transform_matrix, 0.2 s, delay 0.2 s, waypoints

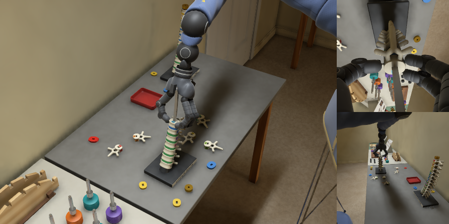R 702 -61 203, 14 38 -91, -83 55 10, 38, tips 0 -31 159, 15 30 160, -15 30 160. Base. Camera 597 1093 1183, 8 -78 -62, -99 -11 0
matrix: -0.545 -0.826 0.142 0.702 -0.740 0.554 0.381 -0.061 -0.394 0.102 -0.914 0.203; gripper: 0.038; thumb: 0.000 -0.031 0.159; index: 0.015 0.030 0.160; middle: -0.015 0.030 0.160
base: 0.000 0.000 0.000

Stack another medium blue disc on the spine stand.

matrix: -0.545 -0.826 0.142 0.693 -0.741 0.554 0.380 -0.080 -0.393 0.102 -0.914 0.231; gripper: 0.039; index: 0.015 0.029 0.160; middle: -0.015 0.029 0.160
base: 0.000 0.000 -0.001
